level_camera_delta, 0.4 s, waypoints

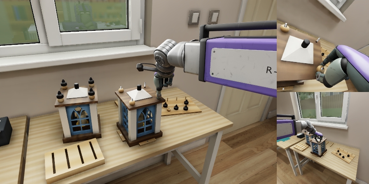R 87 336 657, 2 100 1, 8 -1 100, 2, tips 16 31 122, 16 63 122, 7 33 70, -7 29 65, -16 31 57. Base. Camera 550, 0 44 90, 100 -1 0

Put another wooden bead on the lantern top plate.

R500504500500500500498t500506498i501494498m500500500r500500498l501500501 B500500500
